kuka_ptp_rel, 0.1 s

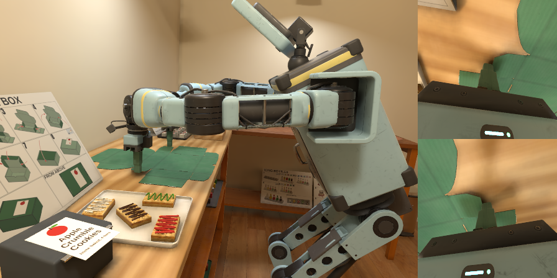R joints 123 25 -103 67 -84 81 -138, 633 -190 23, 0 -2 -100, -1 -100 2, 0. L joints 115 25 -89 67 86 -88 42, 632 180 23, 0 1 -100, -1 -100 -1, 0. Torso joints 362. Base. Camera 287 994 326, 13 -97 -22, -99 -15 5

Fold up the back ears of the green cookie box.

R: PTP_REL {A1 0.35, A2 -0.01, A3 0.45, A4 0.04, A5 0.44, A6 0.32, A7 0.15}
L: PTP_REL {A1 0.36, A2 -0.29, A3 0.47, A4 -0.33, A5 0.35, A6 -0.56, A7 -0.15}
L: GRIP(0.4)
